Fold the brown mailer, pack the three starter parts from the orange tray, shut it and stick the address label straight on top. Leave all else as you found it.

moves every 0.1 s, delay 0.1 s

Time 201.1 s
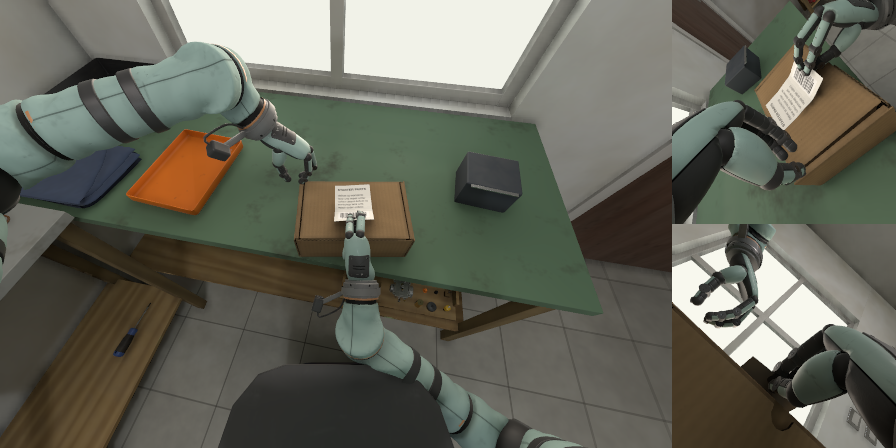C559 R508600312503526597501403526000t512536603i518542605m502544604e568624222 L485592331489599502401489492013t513473604i518448605m503448605e405548292 E500545

R497498498500503500500 L545510503
R497498498500503500500 L539511502
R498499498500502500500 L532512500
L524512499
R500498499 L514506499
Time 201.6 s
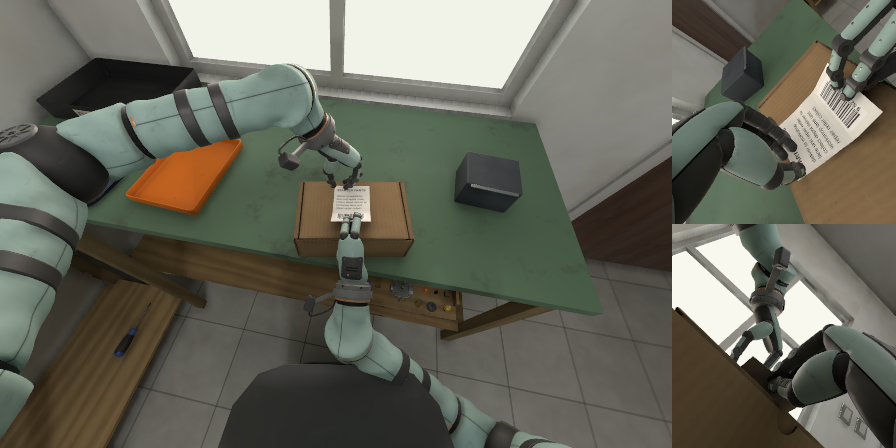C559 R507600311507526596502403526000t512536603i518542605m502544604e564625222 L504599333489599502401489492013t513473604i518448605m503448605e422553299 E500545

hold
L500499498
hold
hold
R502499499500499501500
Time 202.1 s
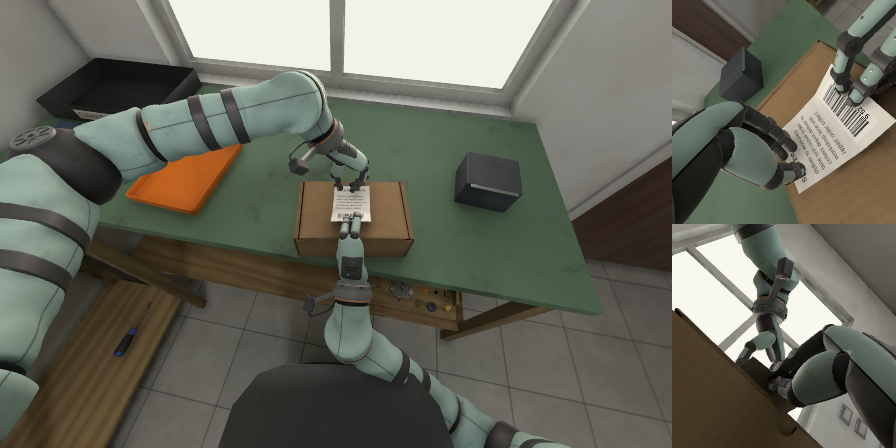C559 R507600311507526596502403526000t512536603i518542605m502544604e564625222 L506600333489599503401490492013t513473604i518448605m503448605e422554299 E500545

R503499499500498502500
R502499499500498503500
R502499499500498503500
R503498499500498503500 L500498499
R503498499500498503500
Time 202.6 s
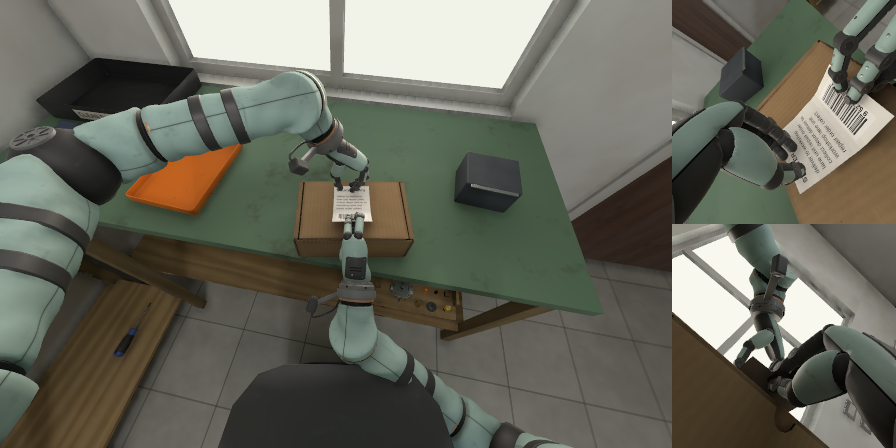C559 R508600311502526596506404526000t512536603i518542605m502544604e567624221 L506600333489599503401490492013t513473604i518448605m503448605e422553299 E500545

hold
hold
hold
Rt507529483i497473483 L500502499
L500505499
L500506499
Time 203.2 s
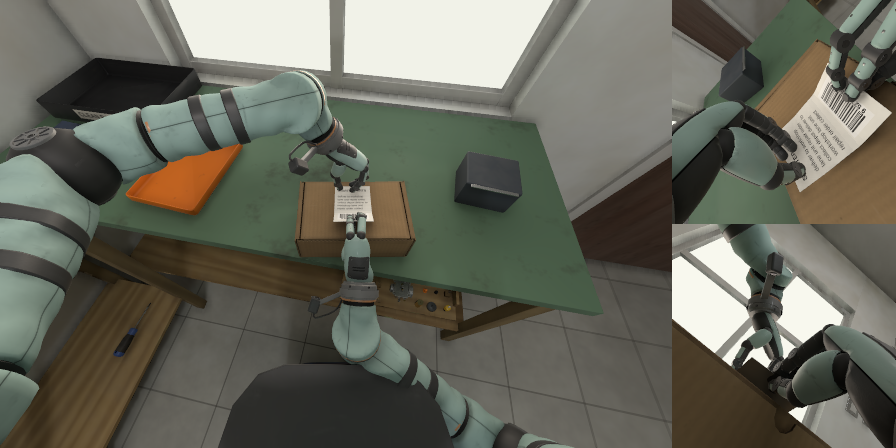C559 R508600311500526596507404526000t512536603i518542605m502544604e567624221 L506601333489599503401490492013t513473604i518448605m503448605e422554299 E500545

L501505499
L500503499
hold
Li500498500
hold
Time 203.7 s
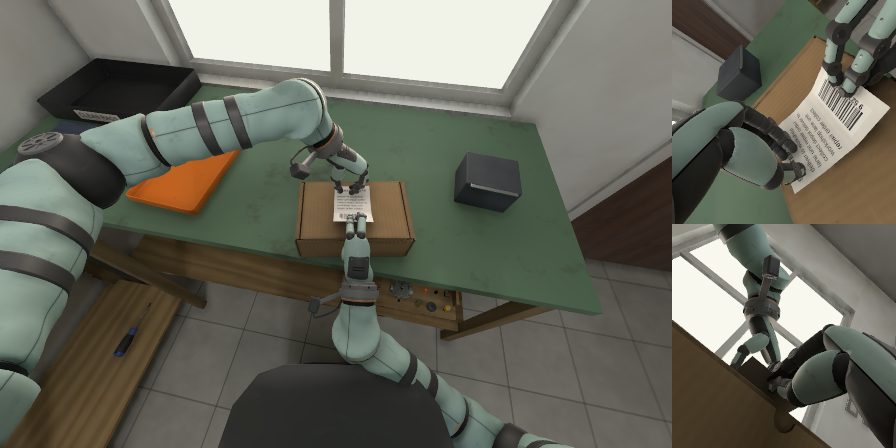C559 R508600312500526596507404526000t512536603i518541605m502543604e567625221 L506602333490599503401490492012t513473604i517450605m503448605e422555299 E500545

Rt505523488i498479488m502490494 Li500497501
Rt502508497i499493497m501497498
Rt500499500i500501500m500501500 Li501497501
Rt500499500i500501500 Li501497501
Rt500498500i500502500m499502500 L500502499
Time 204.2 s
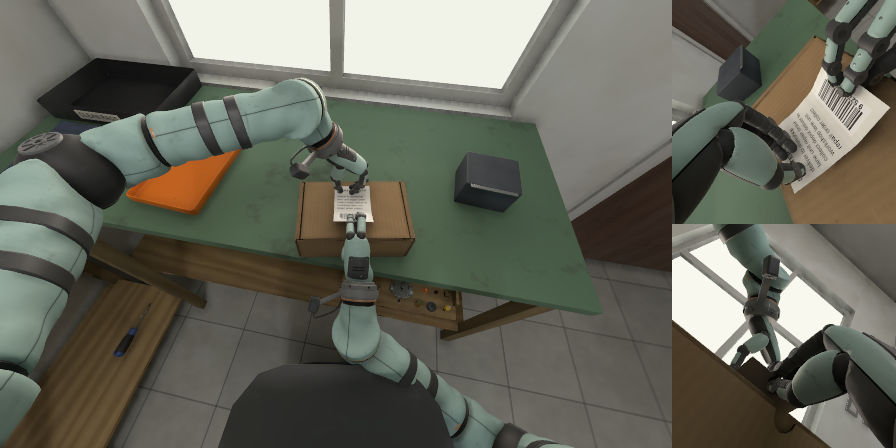C559 R508600311500526596507404526000t512534603i517543606m502545605e567625221 L506602333490599503401490492012t513473604i518449605m503448605e422555299 E500545

Rt500498500i500502500m499502500 Li500497501
Rt500494500i500507499m500506500 Li500496501
Rt501489501i500511500m501508501
Rt501487501i500509500 Li500495502
Rt501488501
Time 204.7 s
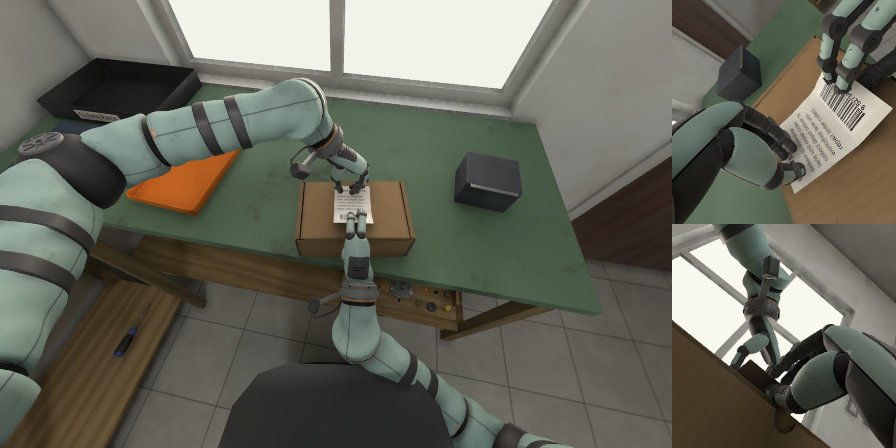C559 R508599311500526597507404526012t512528603i517553605m502552605e567625221 L506602333490599503401490492012t513473604i518449605m503448605e423555299 E500545

Rt501489501m501502500
Rt501489501 Li501494502
Rt501488501
hold
Rt501487502 Li501493501
L499505499
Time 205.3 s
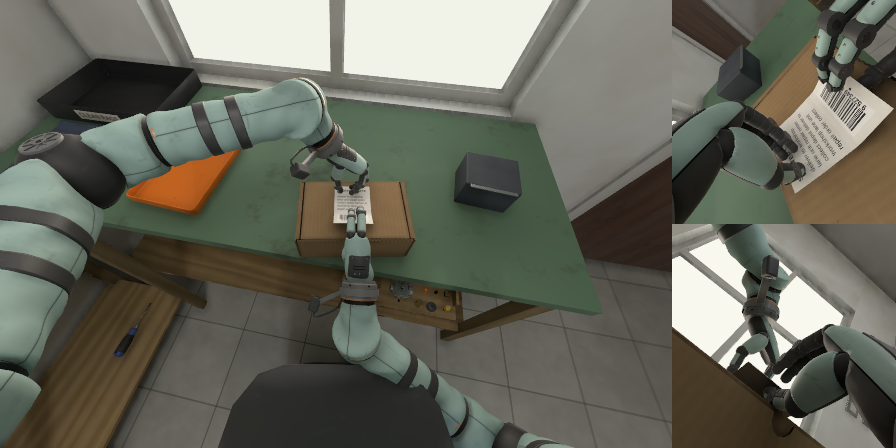C559 R508599312500526596507404526016t512526603i517554605m503554605e567625222 L506602333490599503401490492012t513473604i518450605m503448605e423555299 E500545

R500501499500500500500t502486502e502499503 L499508499
R500500501493500499500e503499507 Li500492502
R499499504485499497500t501487501 L499507499
R499498506482499496500t501487501e489501500
R500498506482500496500t501489501e486501502 Li501490502
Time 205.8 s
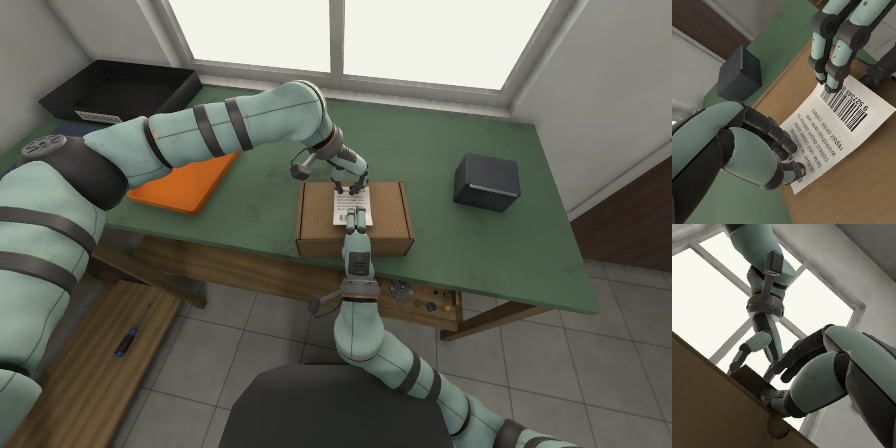C558 R508599313501540592504409540021t513521604i517554605m503554605e565625223 L506603334490599503401490492011t513473604i517450604m503448605e423556300 E500545

R500498505482500498500t501491501e487501508 Li501490503
R499498504482499500500t500493501e489500515 Li501489503
R500499503481499500500t499494501e486499515
R500499502481500500500t499495501
R500498499484500500500t499495501e479498507 Li501488503
